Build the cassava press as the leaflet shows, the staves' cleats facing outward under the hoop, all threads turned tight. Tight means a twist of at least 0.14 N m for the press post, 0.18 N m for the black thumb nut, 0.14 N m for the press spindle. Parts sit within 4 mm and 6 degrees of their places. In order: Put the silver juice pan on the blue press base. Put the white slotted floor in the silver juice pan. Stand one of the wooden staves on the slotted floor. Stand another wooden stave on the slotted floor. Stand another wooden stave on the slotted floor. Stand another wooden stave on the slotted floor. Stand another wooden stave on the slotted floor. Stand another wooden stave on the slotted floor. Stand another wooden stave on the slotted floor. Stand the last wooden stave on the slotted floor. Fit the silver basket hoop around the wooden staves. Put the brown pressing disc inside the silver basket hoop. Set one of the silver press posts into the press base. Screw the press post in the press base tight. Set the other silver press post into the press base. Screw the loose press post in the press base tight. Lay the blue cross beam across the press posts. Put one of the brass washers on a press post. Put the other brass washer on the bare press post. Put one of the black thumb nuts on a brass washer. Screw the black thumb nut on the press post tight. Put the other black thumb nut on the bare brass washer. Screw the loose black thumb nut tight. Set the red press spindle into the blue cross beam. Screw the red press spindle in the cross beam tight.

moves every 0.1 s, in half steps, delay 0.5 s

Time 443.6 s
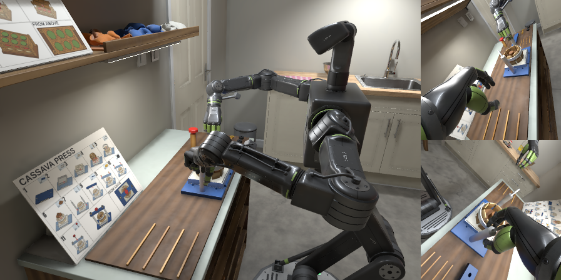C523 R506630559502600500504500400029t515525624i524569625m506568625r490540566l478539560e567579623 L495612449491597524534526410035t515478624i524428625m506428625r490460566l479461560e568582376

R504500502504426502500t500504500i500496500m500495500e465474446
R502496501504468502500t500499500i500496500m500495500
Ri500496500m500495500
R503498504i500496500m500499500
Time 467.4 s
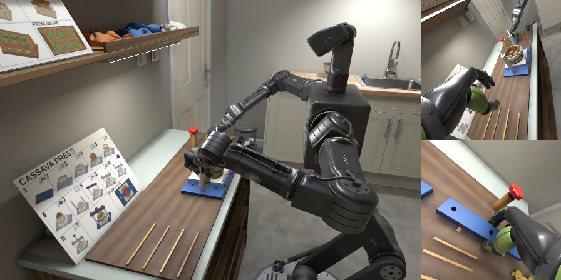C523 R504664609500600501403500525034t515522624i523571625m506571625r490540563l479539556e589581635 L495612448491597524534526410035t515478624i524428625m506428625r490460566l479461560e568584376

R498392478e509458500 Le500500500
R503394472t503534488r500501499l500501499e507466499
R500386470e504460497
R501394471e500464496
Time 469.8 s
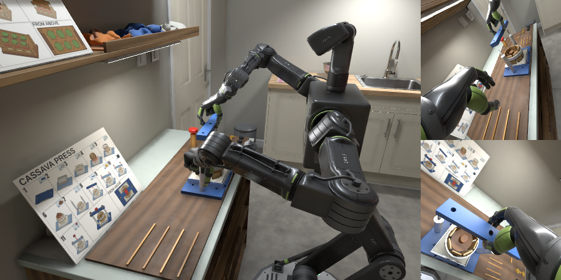C523 R499607537500600501403500525034t514522624i524571625m506571625r490542556l478542551e556546601 L494612448491597524534526410035t515478624i524428625m506428625r490460566l479461560e569583376

hold
hold
R504496502
hold
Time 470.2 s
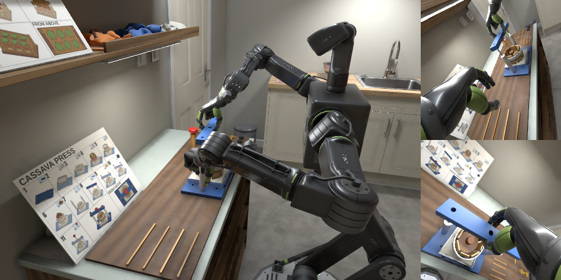C523 R499610534500600501403500525034t514522624i524571625m506571625r490542556l478542551e553546598 L495612448491597524534526410035t515478624i524428625m506428625r490460566l479461560e568583376

hold
hold
hold
hold
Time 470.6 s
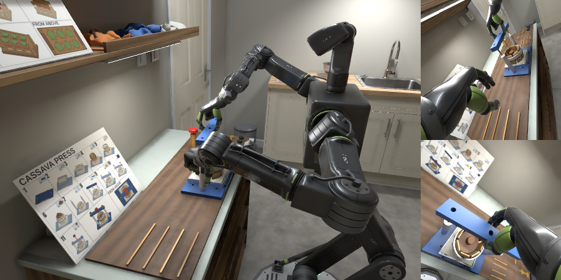C523 R499610533500600501403500525034t514522624i524571625m506571625r490542556l478542551e553546598 L495612448491597524534526410035t515478624i524428625m506428625r490460566l479461560e569583376

R504492500
hold
hold
R504494502
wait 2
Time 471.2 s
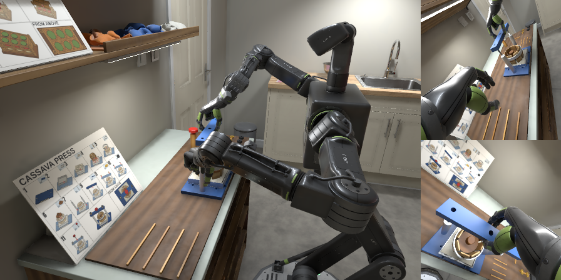C523 R499610533500600501403500525034t514522624i524571625m506571625r490542556l478542551e553547598 L495612448491597524534526410035t515478624i524428625m506428625r490460566l479461560e569583376

R504498502500502500500
R504502502
R504502502501502498500
R504500502
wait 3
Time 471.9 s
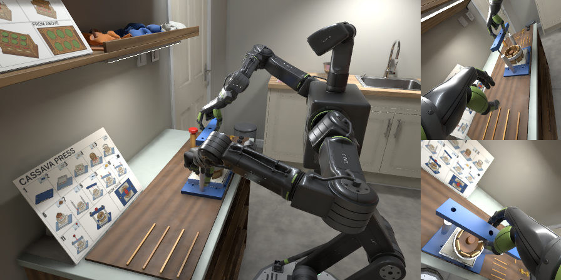C523 R499610533500600501403500525034t514522624i524571625m506571625r490542556l478542551e553546598 L495612448491597524534526410035t515478624i524428625m506428625r490460566l479461560e568583376

hold
hold
R502494501
hold
hold
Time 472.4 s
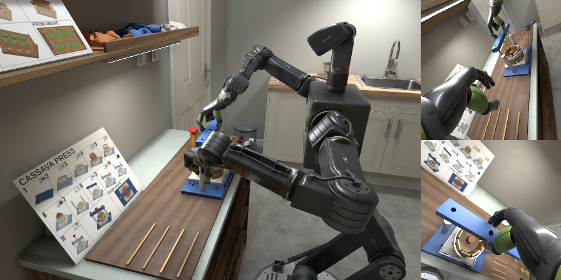C523 R499611533501600501403501526034t514522624i524571625m506571625r490542556l478542551e553547597 L495612448491597524534526410035t515478624i524428625m506428625r490460566l479461560e568583376

hold
R504496502
R504498502499502502500
R504498502
R504498502
R502500501
R502502501
R502500501
R504500502
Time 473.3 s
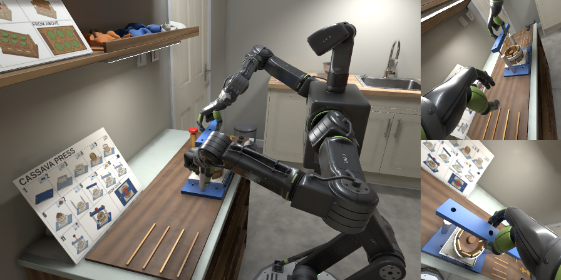C523 R499612533501600501404500527034t514522624i524571625m506571625r490542556l478542551e553547597 L495612448491597524534526410035t515478624i524428625m506428625r490460566l479461560e569583376

R504500502
R504500502
R504500502
hold
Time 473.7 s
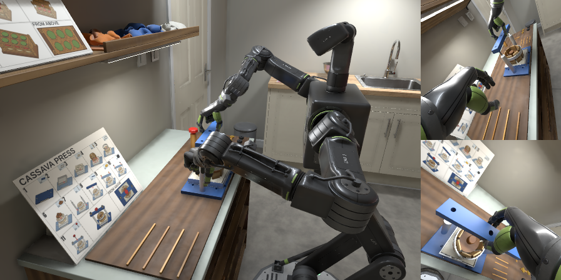C523 R499613533501600501404500527034t514522624i524571625m506571625r490542556l478542551e552548597 L495612448491597524534526410035t515478624i524428625m506428625r490460566l479461560e569583376

Rt505534487r500501500
hold
hold
R502504501
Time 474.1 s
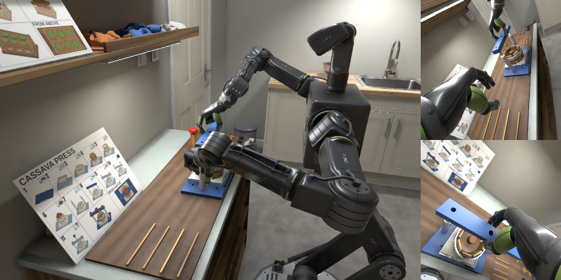C523 R499614533501600501404500527034t514522624i524571625m506571625r490542556l478542551e552548597 L495612448491597524534526410035t515478624i524428625m506428625r490460566l479461560e569583376

R502516501
R504524502
R504522502
R504522502
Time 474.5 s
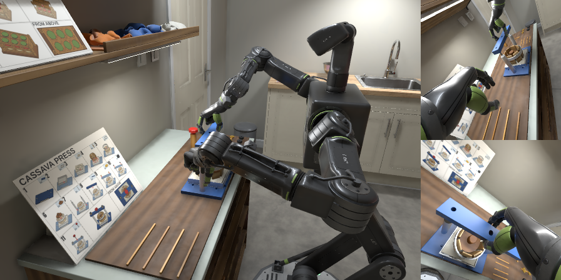C523 R499614533501600501404500527034t515522624i524571625m506571625r490543556l478542551e552549597 L495612448491597524534526410035t515478624i524428625m506428625r490460566l479461560e569583376

R502520501
R504514502e496504495
R504504502e497500496
Re499498497
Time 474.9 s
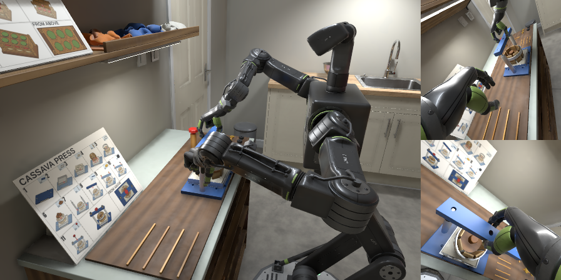C523 R499619533501600501404501527034t515522624i524571625m506571625r490543556l478542551e551551597 L495612448491597524534526410035t515478624i524428625m506428625r490460566l479461560e569583376

R502496501
hold
hold
R504498502t502526492i498487497m500487496
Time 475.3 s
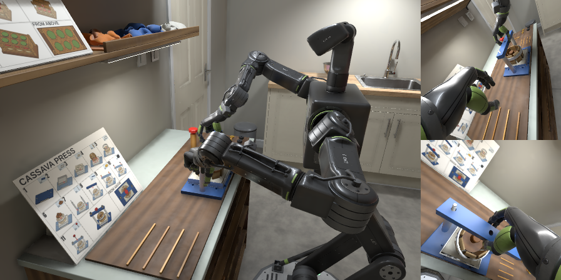C523 R499624533501600501404500527034t515522624i524571625m506571625r490543556l478542551e550553597 L495612448491597524534526410035t515478624i524428625m506428625r490460566l479461560e568583376

Rt501509498i499496499m500496499
Rt500499500i500501500m500501500
R504494502t500497500i500503500m500503500
R504478502t500495500i500505500m500505500
R504460502t500490500i500510500m500510500r500499502l501498502
R504452500t500493500i500507500m500506500r500498506l501497504
R504454502t500497500i500503500r500499504l500499504
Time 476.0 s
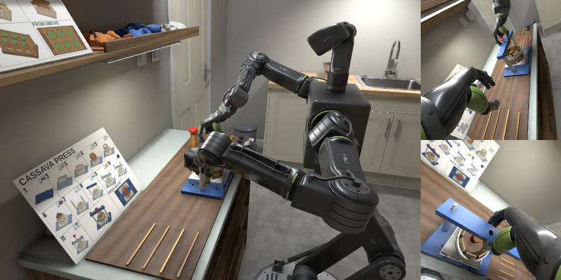C523 R499624533500600501404500527035t515522624i523571625m506572625r490543556l478542551e549553597 L495612448491597524534526410035t515478624i524428625m506428625r490460566l479461560e569583376

R502472501r500499503l500499503
Rr500500502
Rl500500502
Rr500500502l501500502
